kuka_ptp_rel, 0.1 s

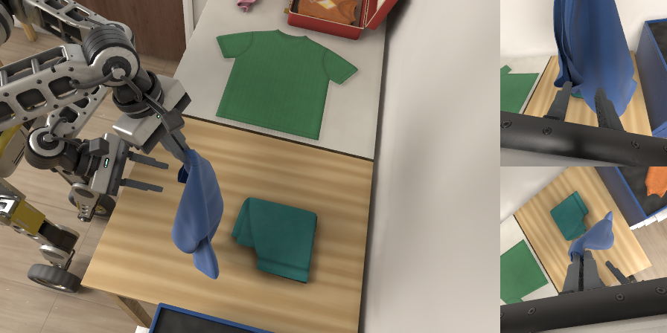R joints 133 14 -118 63 119 -80 61, 575 -105 1253, 38 0 -93, -31 -94 -13, 3. L joints 86 -11 -85 83 22 -108 68, 517 -98 1117, 87 21 -45, 3 -93 -38, 36. Torso joints 453. Base. Camera 729 -440 1836, -5 50 -86, 97 23 8

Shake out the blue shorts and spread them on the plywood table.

R: GRIP(0.0)
L: PTP_REL {A1 0.13, A2 -0.05, A3 0.79, A4 -0.62, A5 1.16, A6 0.21, A7 -1.25}
